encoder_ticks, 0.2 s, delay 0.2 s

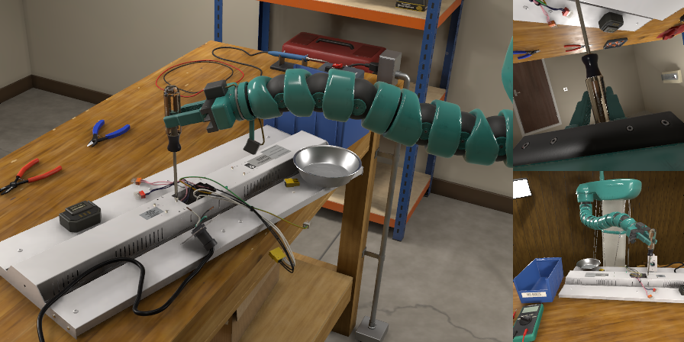R joints -38 26 -14 7 -7 -12 2, 572 598 228, 43 84 -32, -89 46 1, 25. Torso joints 702. Camera -633 849 808, 82 -28 -49, -31 -95 3
1621,2345,1885,2127,1963,1911,2074,25,702

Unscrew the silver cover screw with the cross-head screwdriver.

1729,2374,1841,2078,2180,1946,1879,0,702
